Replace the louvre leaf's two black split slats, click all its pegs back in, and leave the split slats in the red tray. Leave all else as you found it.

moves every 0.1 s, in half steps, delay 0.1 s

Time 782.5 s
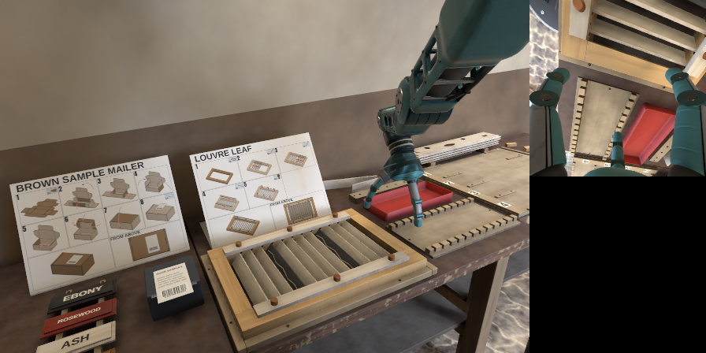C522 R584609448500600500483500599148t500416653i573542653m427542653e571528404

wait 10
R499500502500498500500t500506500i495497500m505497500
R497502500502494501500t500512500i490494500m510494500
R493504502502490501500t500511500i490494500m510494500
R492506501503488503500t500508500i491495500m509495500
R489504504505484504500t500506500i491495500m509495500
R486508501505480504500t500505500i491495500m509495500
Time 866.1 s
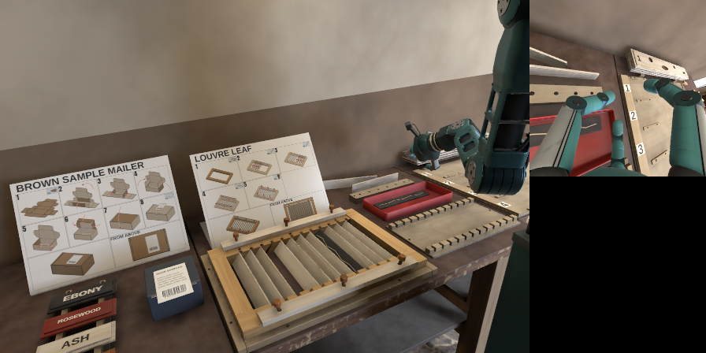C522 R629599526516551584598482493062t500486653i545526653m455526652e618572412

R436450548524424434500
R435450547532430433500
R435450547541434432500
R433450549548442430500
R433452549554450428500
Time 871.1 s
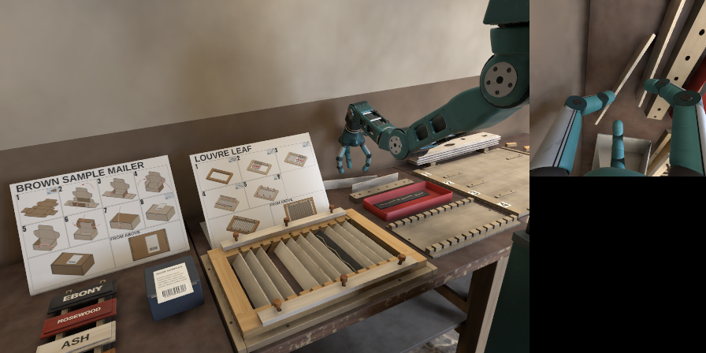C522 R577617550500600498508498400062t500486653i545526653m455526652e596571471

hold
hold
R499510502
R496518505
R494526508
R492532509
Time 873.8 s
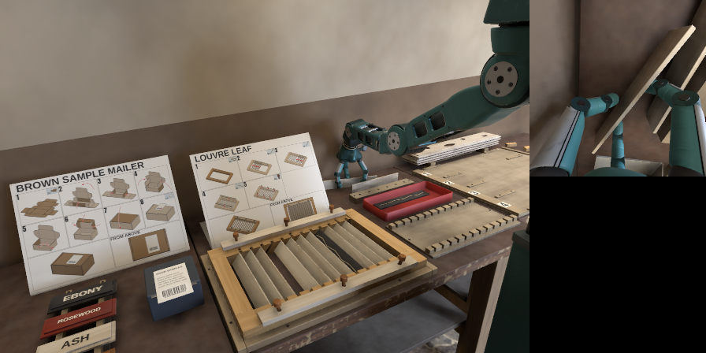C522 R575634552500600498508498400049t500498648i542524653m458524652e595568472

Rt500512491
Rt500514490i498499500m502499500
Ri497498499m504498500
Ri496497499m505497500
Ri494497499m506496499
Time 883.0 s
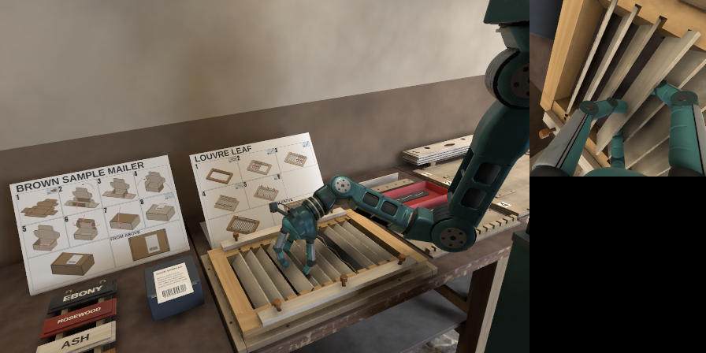C522 R500630420455588482581548533053t500508643i541524653m459524653e599604411

hold
R500500500
hold
Rt500492507i504503500m496503500
Rt500476514i508504500m492504500
Rt500479511i511506499m489506499
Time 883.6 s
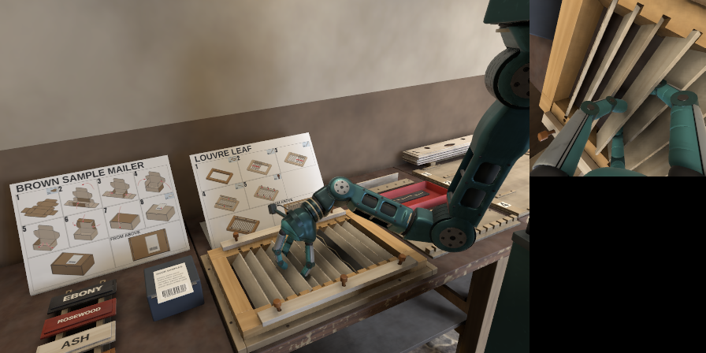C522 R499630420455588482581548533052t500507644i541524653m459524653e599604411

Rt500484506i510506499m489506499
Rt500489503m490506499
Rt500489502i503502499m493504499
Rt500485505i497499500m498501500
hold
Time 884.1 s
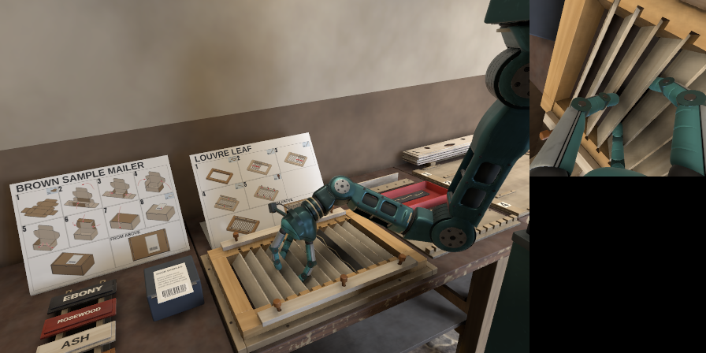C522 R499630420455588482581548533065t500493650i550529652m451528652e598604411

hold
Rt500506500i493496501m507496500
Rt500511498i491495501m510494500
Rt500511498m512493500
Rt500498503i498499500
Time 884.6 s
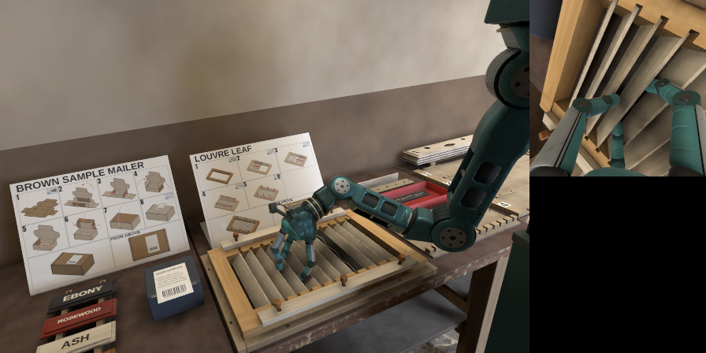C522 R500630420456588482581548533052t500497650i543525653m457525652e598604411

Rt500488506i503502499m502499500
R503492503t500486507i507504499m495503500
R509488505t500485506i510506498m490506499
R519478508t500479506i511506498m488507499
R528472510t500478505i509505498m488507498
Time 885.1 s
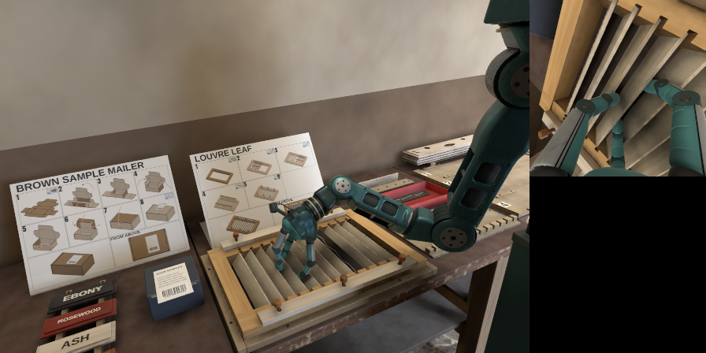C522 R500629420455588482581548534056t500492655i545526652m457525653e599604411

R529472511t500490503i504503500
R525476510t500506500i497498502m496502500
R518486507t500512498i493496503m503498501
Rt500510497i491495502m509495502
Rt500510495i495497500m507496501
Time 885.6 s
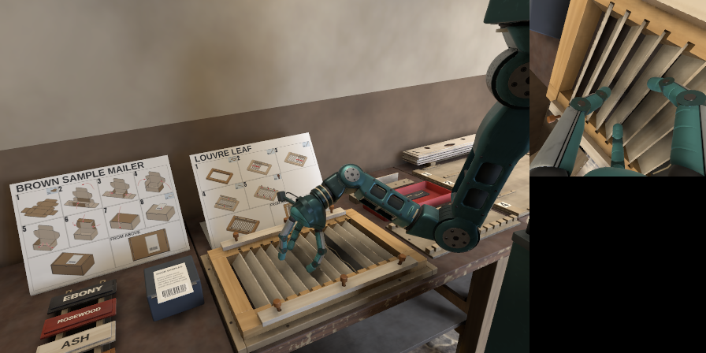C522 R506623423455588482581548533073t500481659i548528653m449530652e601605411

Rt500509494i499500499
Rt500508495
hold
R502496501
R502486501t500501499
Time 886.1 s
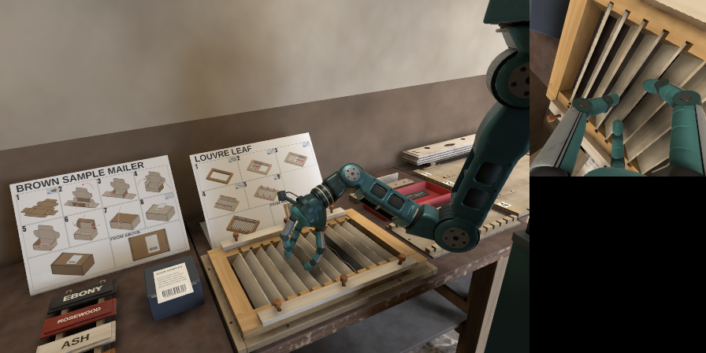C522 R506623423455588482581548534056t500494652i544526653m455526653e601605411

R507474504
R521458512
R540450523
R566458537500500497500
R589474546501500496500
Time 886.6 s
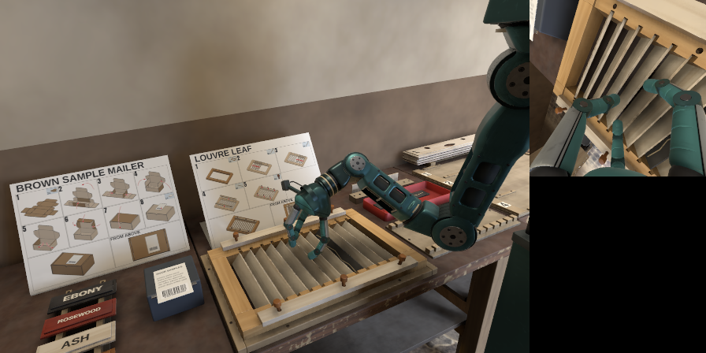C522 R510615425455588482581548534055t500495651i544526653m455526653e601604412

R601488553502500494500
R603504554
R597522549501500496500
R583534541501500496500
R559534529501500496500
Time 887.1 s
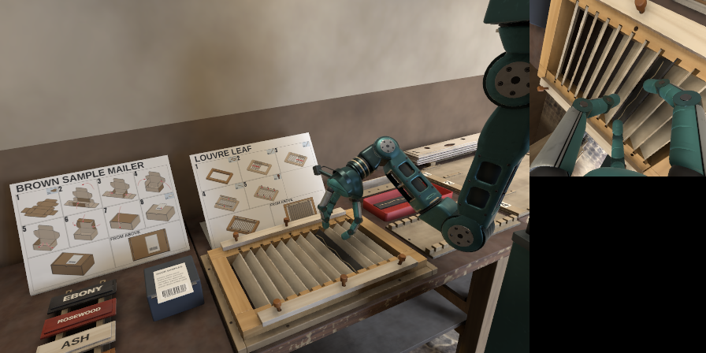C522 R535613438457589483582546534055t500495651i544526653m455526653e610606411

R536528517
R516516508
hold
hold
hold
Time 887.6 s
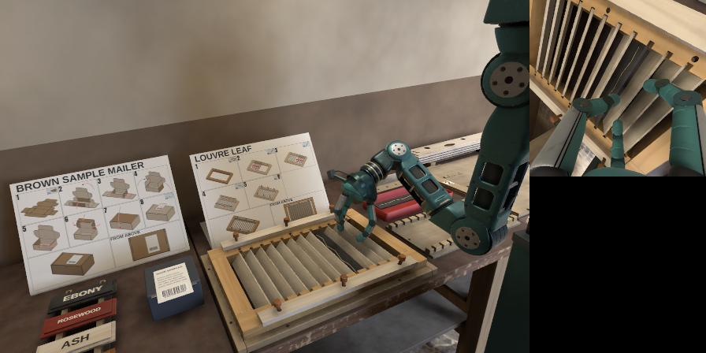C522 R544618442459590484583544534055t500495651i544526653m455526653e613606408

hold
R494508498
R488518495
R482526493
R481530492498500499500
R481528492
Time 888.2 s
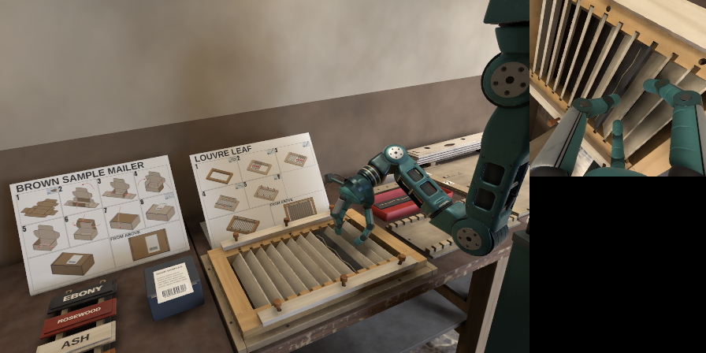C522 R542622441459590484583544534055t500495651i544526653m455526653e613606407

R482526493
R484522494
R487520494
R489518494
R488514495i501500500
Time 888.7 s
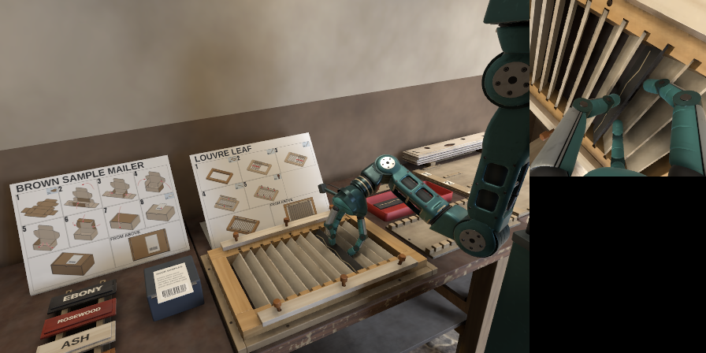C522 R537628440460590483583544534055t500495651i544526653m455526653e613606406

R490514497m499500500
R493512496500500500500i502501500m499501499
Ri503502500
R498504499m498501499
Rt500498501i503502500
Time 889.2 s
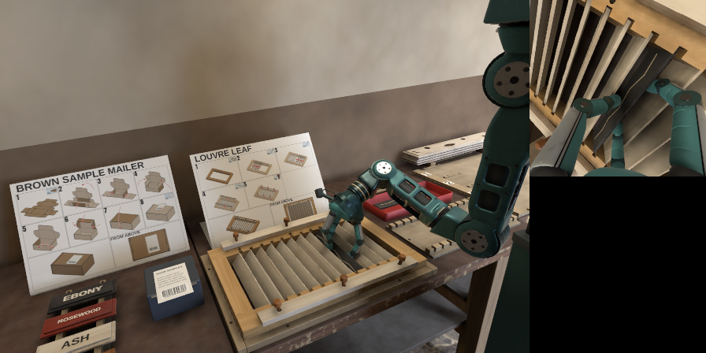C522 R535631439460590484583543534055t500496650i545526653m456526652e613606406

Rt500497501m497502500
Rt500508494i495497500m504498501
Rt500518485i490494499m509495501
Rt500517487i486492499m510494501
Rt500510492i490494499m509495500
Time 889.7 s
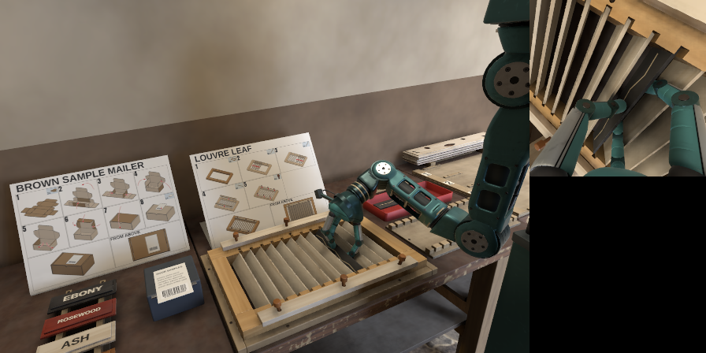C522 R535631439460590483583543534051t500507641i541523652m459524653e613606406

Rm508495499
hold
Ri493496499m507496498
Ri494497499m505497498
Ri495497499m503498498
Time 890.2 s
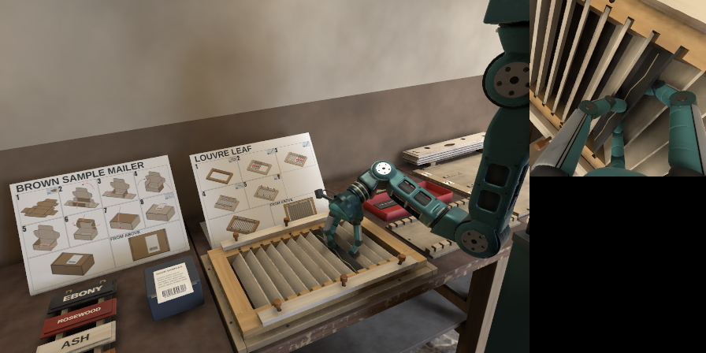C522 R535631439460590483583544534048t500506643i539523653m461523653e614606406

Rt500509492i496498499m503498498
hold
hold
R502498501
R506496502
R510488503
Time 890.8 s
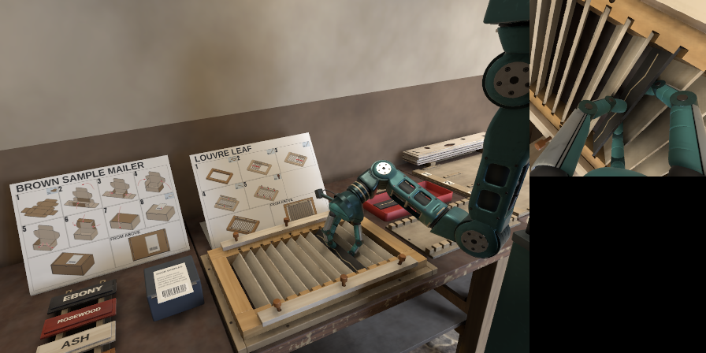C522 R535631439460590483583544534049t500506642i539523652m460523651e614606406

R516484506
R519478508
R521474509
R522472511
R524472509
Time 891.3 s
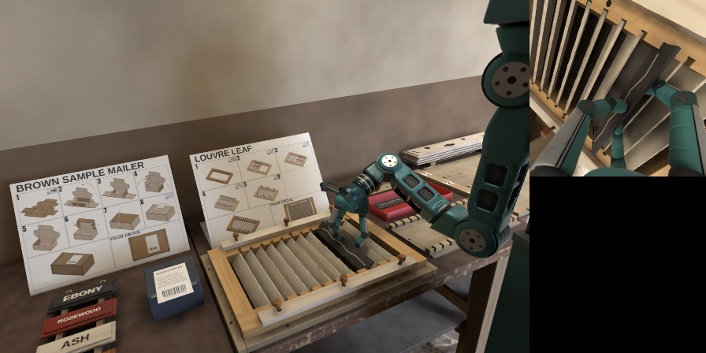C522 R539626440460590483583544534049t500507642i539523652m460523651e614606406

R524468509
R522464511
R524454512500502500500
R531444513500508497500
R549438520499516494500
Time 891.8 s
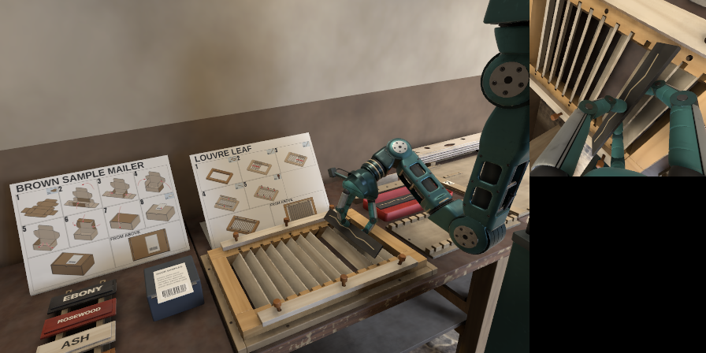C522 R546616443459590484584544533049t500506642i539523652m460523651e612606409

R565436525498524493500
R578446534498532493500
R589460540496538492500
R594478547496540492500
R597494552498542493500
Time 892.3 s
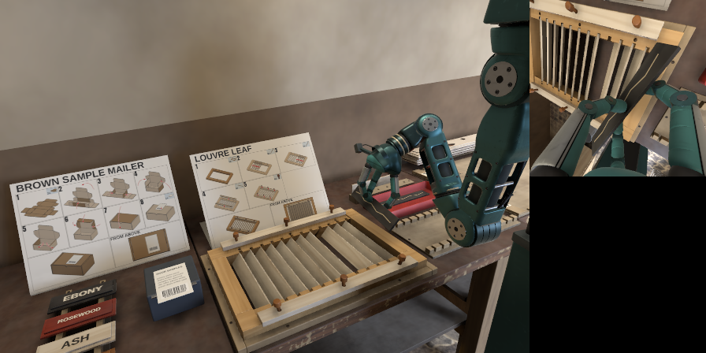C522 R565602452461592493591539509049t500506642i539523652m460523651e613605414

R598504558498544496500
R595506561498548496500
R594504565503552497500
R590500570507554495500
R584498575510558498500
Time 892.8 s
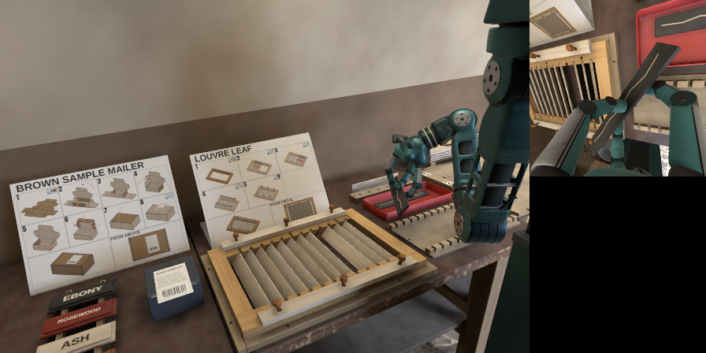C522 R589603467463593509588538471049t500507642i539523652m460523651e617605415

R577496580510560500500
R572496586512562502500
R565498591513560503500
R557510594513556506500
R550524593512552507500
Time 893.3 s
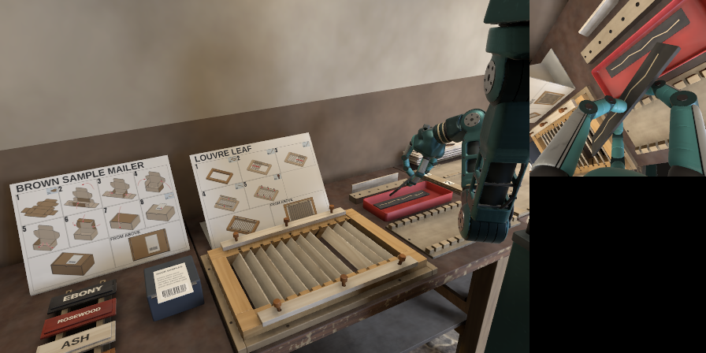C522 R608602489472590533562543434049t500506642i539523652m460523651e620605415

R542542587512546507500
R535552576511538506500
R526548556508526506500
R517534535506518505500
R509520518
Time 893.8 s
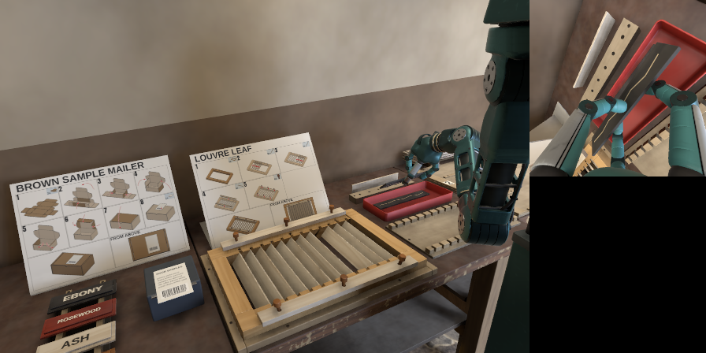C522 R617611508479585547534552422049t500506642i539523652m460523651e619605413

hold
hold
hold
R499512502
R500526503500502500500
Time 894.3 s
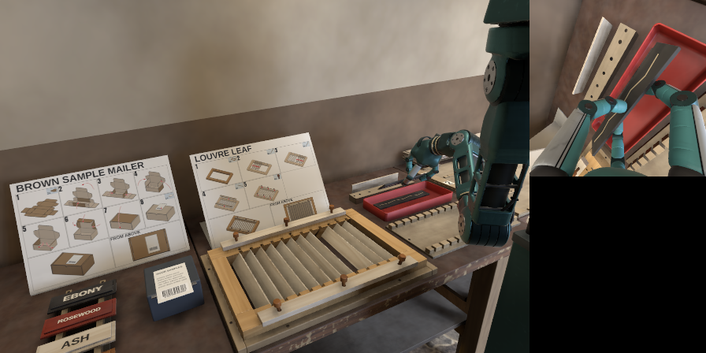C522 R618613510480585549532553422049t500507642i539523652m460523651e618606412

R500544503
R499554502
R499552502
R500544500501502498500
R500530500
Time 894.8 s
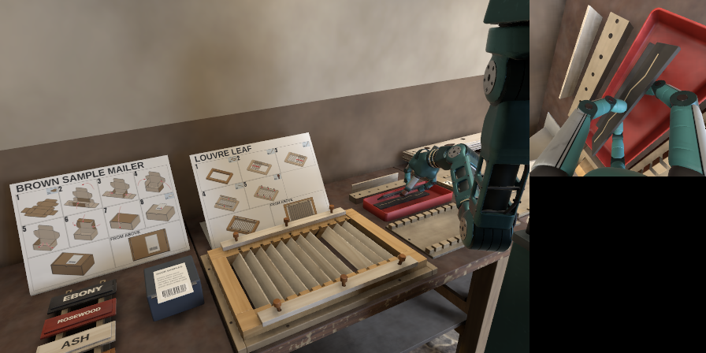C522 R618625510480585549531553421049t500506642i539523652m460523651e617606408

R500518500
hold
hold
hold
Rt500478514i508505500m492505500
Rt500483510i513508500m487508500
